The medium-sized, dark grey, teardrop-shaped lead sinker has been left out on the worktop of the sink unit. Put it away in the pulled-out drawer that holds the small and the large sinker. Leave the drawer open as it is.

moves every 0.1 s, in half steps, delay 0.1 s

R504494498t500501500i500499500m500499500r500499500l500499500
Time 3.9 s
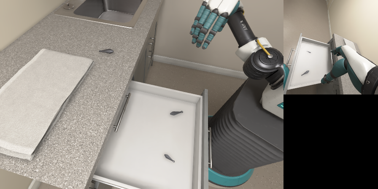C555 R556566348500600500435500424096t515488623i521606624m504606625r487607622l472604602e592569426

R492492497503496505500t500512501i500488501m500488500r500488500l500491505
R476490496508490512500t500512501i500486501l500492504
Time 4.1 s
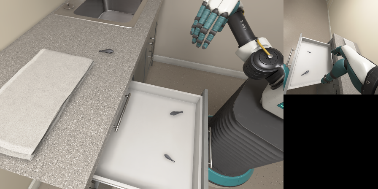C555 R555566348499600500435500424095t515492624i521601625m504603625r487603622l472602604e592568425

R459486493513484518500t500514501i500487500m500488500r500489500
R447484492518480523500t500513500i500488500m500488500r500488500l501489503
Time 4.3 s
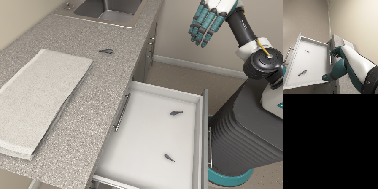C555 R550565348492600505440499420073t515503625i521590625m504593625r488593622l473593608e592566424

R442482490519478526500t500512500i500488500m500488500r500488500l500487502
R438482492519476526500t500512500i500488500m500488500r500489500l500488501
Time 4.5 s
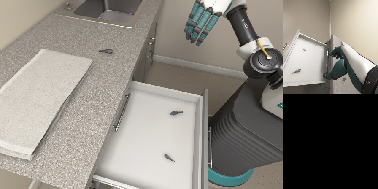C555 R545564347485598510445500417060t515509624i521583625m504586625r488586622l473586610e592562423

R436480491519474526500t500511500i500489500m500488500r500488500l499492499
R434482492519474526500t500509500i500495500m500493500r500490500l500494499
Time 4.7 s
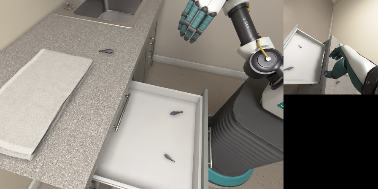C555 R537562347474595515454502411043t515517625i521575625m504577625r488577622l472578609e592559421

R431482491519474526500t500502500i500496500m500495500r500495500l500497500
R429484490520474523500t500502500m500497500r500497500l500498500
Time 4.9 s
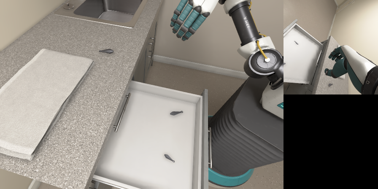C555 R529561346465592519461504408039t515519625i521573625m504574625r488574622l473576609e590556419

R424486490521472521500t500503499i500496499l500499500
R419488493521472521500t501515497i500492499m500496499
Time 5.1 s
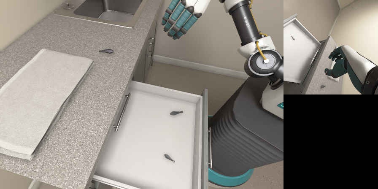C555 R523560346459589521467507406037t515520624i521572625m504573625r488573622l473575609e589553416

R415492495520470519500t500505500i500498500m500498500
R409498496520468517500t500497501i500503501m500501500
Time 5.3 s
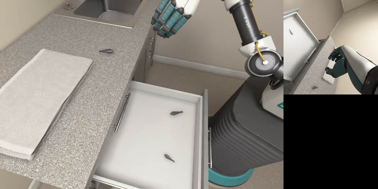C555 R515560345451584523476512404025t516529623i521567625m504571625r488573622l473575609e586551413

R408506498520468513500m500501500
R407512501518470509500m500501500
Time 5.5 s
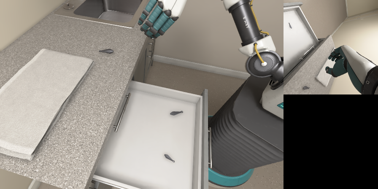C555 R505560345445581523486518403034t515523624i521571626m504572625r488573622l473575609e582549410

R411516505516472506500
R413522509513472505500
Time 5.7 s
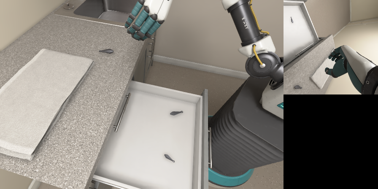C555 R496562345442579522495523403035t515522624i521572626m504572625r488573622l473575609e579547406

R419526513512472503500
R423532515512472501500
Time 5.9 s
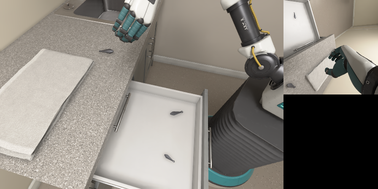C555 R488565346440577519503527404035t515522624i521572626m504572625r488573622l473575609e575546402

R426536518511474499500
R431538518509476500500
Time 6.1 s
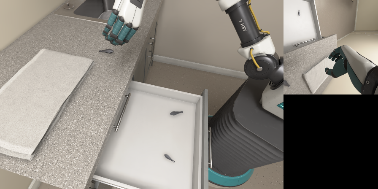C555 R480569348439577517512530405035t515522624i521572626m504572625r488573622l473575609e571545398

R439536516509480500500
R452530515507482501500
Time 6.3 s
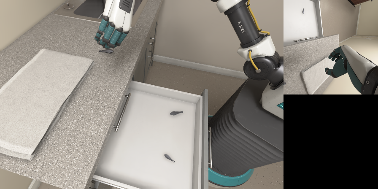C555 R473573349438577514519533407035t515522624i521572626m504572625r488573622l473575609e568545393

R469520510504488500500
hold
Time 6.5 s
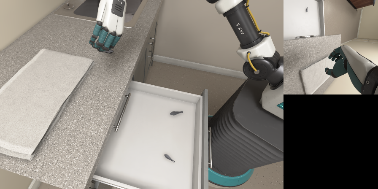C555 R469576350437577513523534409035t515522624i521572626m504572625r488573622l473575609e565545390

hold
hold
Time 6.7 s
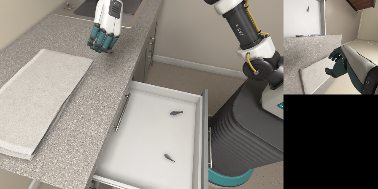C555 R469576351437577513524534409035t515522624i521572626m504572625r488573622l473575609e565545389

hold
hold
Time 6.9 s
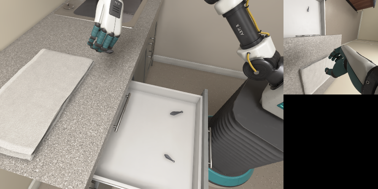C555 R469576350437577513524534409035t515522624i521572626m504572625r488573622l473575609e565545389

hold
R504494500
R507494501
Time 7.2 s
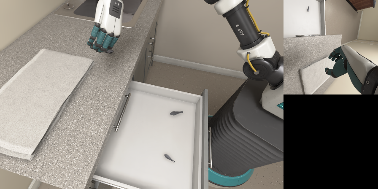C555 R469576350437577513524534409035t515522624i521572626m504572625r488573622l473575609e565545389

hold
hold
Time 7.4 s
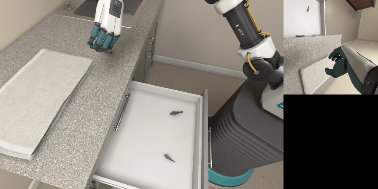C555 R469575351437577513524534409035t515522624i521572626m504572625r488573622l473575609e565545390

R504496500
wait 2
R504498500
hold
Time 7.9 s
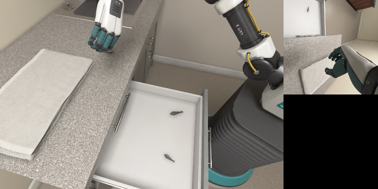C555 R469575350437577513524534409035t515522624i521572626m504572625r488573622l473575609e565545390

Re495498503
Re495492504
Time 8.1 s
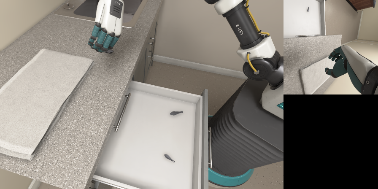C555 R469576350437577513524534409035t515522624i521572626m504572625r488573622l473575609e565545390

Re495490507
R504500500e494490510
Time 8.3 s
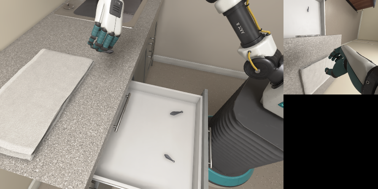C555 R470575351437577513523534409035t515522624i521572626m504572625r488573622l473575609e565543391

Re492490511
Re493486512
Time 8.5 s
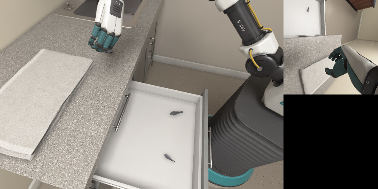C555 R469575351437577513524534409035t515522624i521572626m504572625r488573622l473575609e565542392

Re493486512
Re494484514
